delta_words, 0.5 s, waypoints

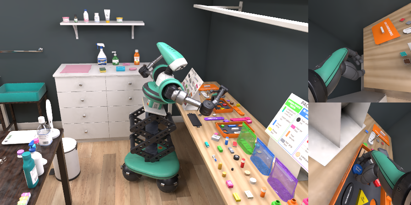R 560 925 1994, -2 100 0, -19 0 98, 33, tips 14 23 124, 23 71 125, 6 71 125, -10 43 56, -22 42 51. L 255 748 2535, 1 100 0, -87 1 -50, 22, tips 15 -29 125, 24 -65 126, 7 -66 125, -10 -40 66, -21 -39 59. Base. Camera 953, 1 42 91, 100 -2 0

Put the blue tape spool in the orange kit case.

R right 0 tipaway 0 open 7t500497500i500504500m500504500r500500500l501499500 L right 0 open 1t500500500i500500500m500500500r500500500l501500499
